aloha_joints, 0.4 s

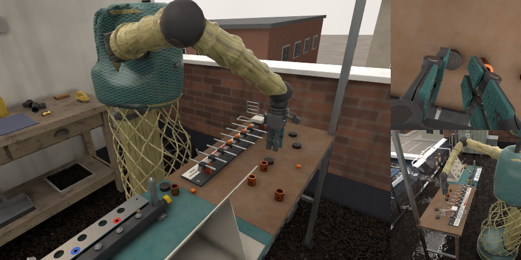R joints 104 29 51 102 -83 -56 76, 724 -98 100, -1 0 -100, -18 -98 0, 29. Torso joints 810. Base. Camera 888 -1019 616, -46 77 -44, 87 49 -5
[1.809, 0.508, 0.886, 1.773, -1.448, -0.984, 1.330, 0.26, 0.810, 0.000, 0.000, 0.000]

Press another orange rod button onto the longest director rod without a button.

[1.719, 0.421, 0.931, 1.510, -1.374, -1.007, 1.166, 0.26, 0.809, 0.000, 0.000, 0.000]
